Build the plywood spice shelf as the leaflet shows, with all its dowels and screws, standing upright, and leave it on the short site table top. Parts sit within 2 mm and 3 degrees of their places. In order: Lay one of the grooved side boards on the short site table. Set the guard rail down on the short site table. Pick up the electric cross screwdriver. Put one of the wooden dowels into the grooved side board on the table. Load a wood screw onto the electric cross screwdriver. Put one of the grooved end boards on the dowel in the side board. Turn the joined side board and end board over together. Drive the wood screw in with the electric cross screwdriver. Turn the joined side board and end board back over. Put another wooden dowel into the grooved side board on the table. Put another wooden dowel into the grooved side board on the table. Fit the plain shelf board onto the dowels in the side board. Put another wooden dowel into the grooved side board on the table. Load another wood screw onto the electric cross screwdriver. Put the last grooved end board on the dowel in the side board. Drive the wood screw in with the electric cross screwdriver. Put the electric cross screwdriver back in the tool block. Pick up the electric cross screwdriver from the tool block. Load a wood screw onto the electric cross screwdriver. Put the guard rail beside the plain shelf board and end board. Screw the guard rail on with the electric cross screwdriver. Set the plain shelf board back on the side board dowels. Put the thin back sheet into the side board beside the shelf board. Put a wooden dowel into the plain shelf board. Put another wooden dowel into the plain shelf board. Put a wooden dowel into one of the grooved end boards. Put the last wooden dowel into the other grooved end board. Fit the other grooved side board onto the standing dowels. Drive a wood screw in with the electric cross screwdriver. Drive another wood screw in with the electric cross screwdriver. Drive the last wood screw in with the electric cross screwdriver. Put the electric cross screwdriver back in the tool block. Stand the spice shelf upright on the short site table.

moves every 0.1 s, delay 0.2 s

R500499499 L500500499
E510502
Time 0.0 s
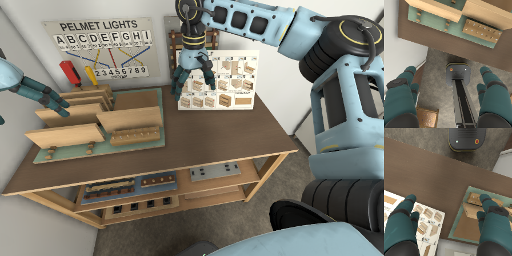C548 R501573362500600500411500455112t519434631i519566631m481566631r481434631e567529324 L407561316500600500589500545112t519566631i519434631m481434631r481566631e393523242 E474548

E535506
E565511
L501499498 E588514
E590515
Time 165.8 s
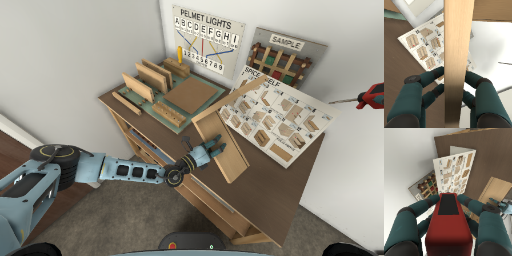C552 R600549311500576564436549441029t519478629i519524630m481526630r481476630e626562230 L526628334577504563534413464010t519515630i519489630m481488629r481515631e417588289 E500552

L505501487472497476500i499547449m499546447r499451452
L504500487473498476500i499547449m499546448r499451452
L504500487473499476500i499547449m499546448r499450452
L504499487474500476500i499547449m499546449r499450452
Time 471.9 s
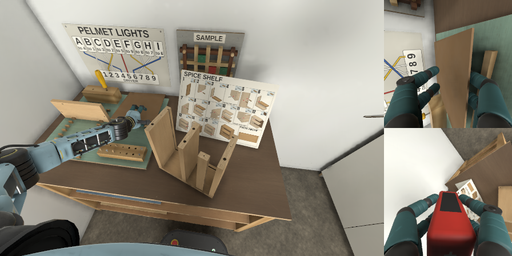C552 R610546297508578562428548449033t520477630i519527630m481524630r481475631e626559214 L434648390511550586493587450032t519524631i519476631m481476631r481524631e396583284 E508552

hold
hold
hold
hold
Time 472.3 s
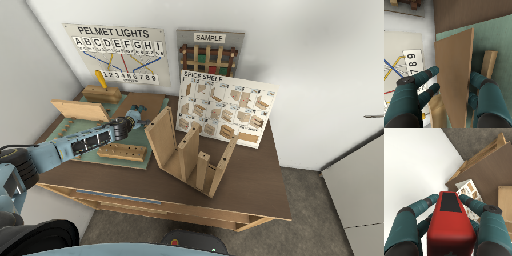C552 R610546297508578562428548449033t520477630i519527630m481524630r481475631e626559214 L434648390511550586493587450032t519524631i519476631m481476631r481524631e396583284 E508552

L501500497499499500500
L502501495498498500500
L503500494498497500500
L503499493498497500500
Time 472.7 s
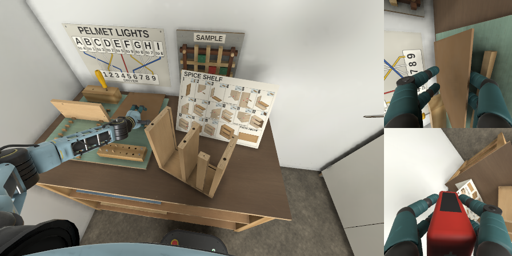C552 R610546297508578562428548449033t520477630i519527630m481524630r481475631e626559214 L434648390511550586493586450032t519524631i519476631m481476631r481524631e396583284 E508552

L504498492497496500500e499494503
L503499492497496500500
Rt498537479i500445456 L502499494
hold
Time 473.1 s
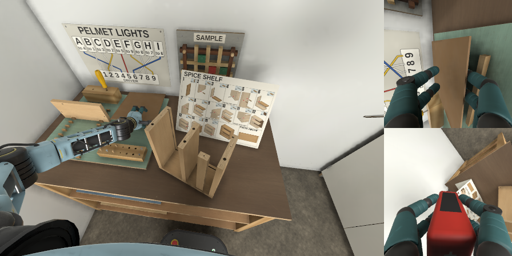C552 R610547297508578562428548449033t520477630i519527630m481524630r481475631e626559214 L435648388507553584496585447032t519524631i519476631m481476631r481524631e396582284 E508552

hold
hold
hold
hold
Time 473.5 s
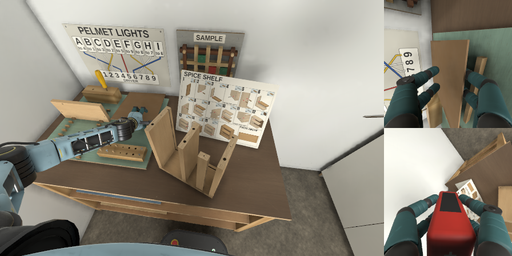C552 R610547297508578562428548449033t519477630i519527630m481524630r481475631e626559214 L436648387506554584497584446032t519524631i519476631m481476631r481524631e395581284 E508552

hold
hold
hold
hold
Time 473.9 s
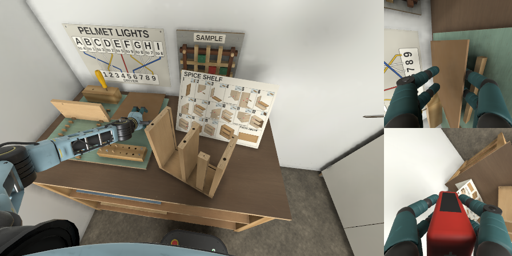C552 R610547297508578562428548449033t519477630i519527630m481524630r481475631e626559214 L436648387506554584497584446032t519524631i519476631m481476631r481524631e395581284 E508552

hold
hold
hold
hold
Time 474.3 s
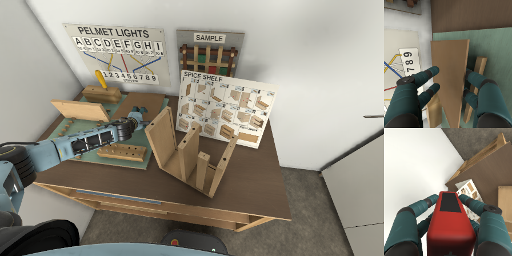C552 R610547297508578562428548449033t519477630i519527630m481524630r481475631e626559214 L436648387506554584497584446032t519524631i519476631m481476631r481524631e395581284 E508552

hold
hold
hold
L500500498t500495500i500504500m500505500r500496500
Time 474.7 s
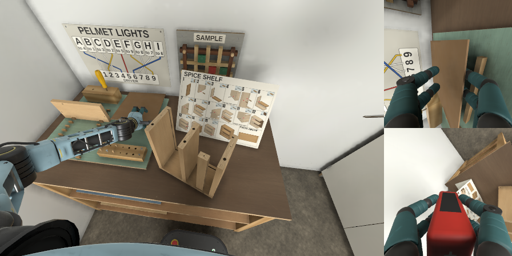C552 R610547297508578562428548449033t519477630i519527630m481524630r481475631e626559214 L436648387506554584497584446032t519524631i519476631m481476631r481524631e395581284 E508552

L500501497
L499502497i500504500m500505500
L499503497t500495500i500504500m500505500r500496500
L499503497t500495500i500504500m500505500r500496500
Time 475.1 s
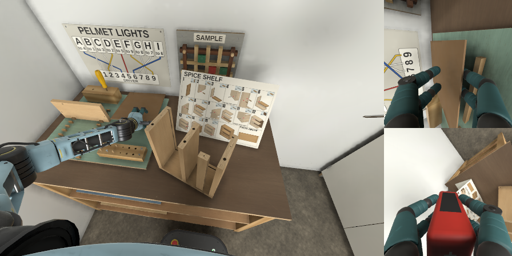C552 R610547297508578562428548449033t519477630i519527630m481524630r481475631e626559214 L436648387506554584497584446025t519520631i519479631m481480631r481521631e395582284 E508552

L499503497t500495500i500504500m500505500
L499502497t500495500i500504500m500505500r500496500
L499502497t500495500i500504500m500505500r500496500
L500502497t500495500i500504500m500505500
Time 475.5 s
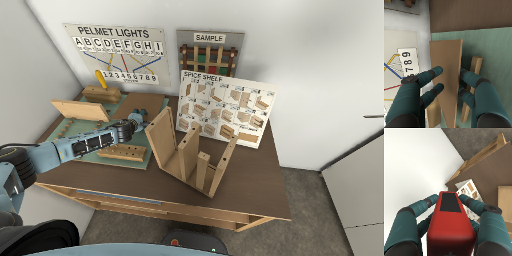C552 R610547297508578562428548449033t519477630i519527630m481524630r481475631e626559214 L436649386505554584497584446016t519515631i519483631m481485631r481517631e395582284 E508552

L500501498t500495500i500504500m500505500r500496500
Lt500495500i500504501m500505500r500496501
Lt500495500i500504501m500505500
Lt500500499i500504500m500500499r500496500
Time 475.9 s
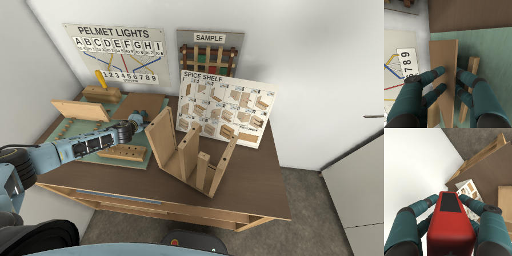C552 R610547297508578562428548449033t519477630i519527630m481524630r481475631e626559214 L436650385506554584497584446007t519510631i519487631m481490631r481514631e395583283 E508552

Li500506500m500500499r500495500
Li500506500r500494500
Lt500498499i500501499m500502499r500499499
Lt500483492i500523486m500524487r500477486
